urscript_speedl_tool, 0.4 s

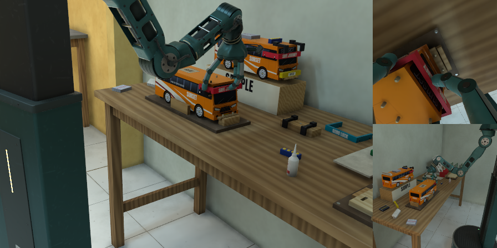R 156 344 1264, 2 100 1, -35 2 -94, 90, tips 0 -70 151, 3 2 150, -75 43 150. Base. Camera 481, 1 36 93, 100 -3 0

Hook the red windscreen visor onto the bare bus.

speedl(in_tool([0.000, 0.001, 0.021, 0.00, 0.00, 0.00]), a=5)
rq_move(125)
set_thumb([0.000, 0.000, 0.000])
set_index([0.000, 0.000, 0.000])
set_middle([0.000, 0.000, 0.000])
set_base([0.000, 0.000, 0.000])
